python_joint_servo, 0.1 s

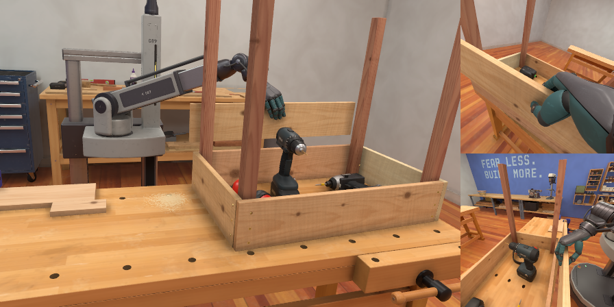R joints -55 111 129 -11 -66 48, 472 589 257, -4 40 -91, 97 25 7, 11, tips 19 47 116, 21 75 124, 4 71 125, -13 68 120, -27 67 108. Torso joints 568. Camera 1711 -1 508, -91 30 -30, 30 95 7
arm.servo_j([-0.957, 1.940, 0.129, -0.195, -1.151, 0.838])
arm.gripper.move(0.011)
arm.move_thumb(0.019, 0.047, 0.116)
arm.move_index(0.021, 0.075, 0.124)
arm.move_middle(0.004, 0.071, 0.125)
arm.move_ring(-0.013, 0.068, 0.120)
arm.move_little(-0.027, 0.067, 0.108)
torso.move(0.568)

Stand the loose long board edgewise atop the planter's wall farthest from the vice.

arm.servo_j([-0.946, 1.931, 0.136, -0.192, -1.140, 0.832])
arm.gripper.move(0.000)
arm.move_thumb(0.021, 0.072, 0.097)
arm.move_index(0.021, 0.061, 0.122)
arm.move_middle(0.004, 0.062, 0.122)
arm.move_ring(-0.013, 0.064, 0.119)
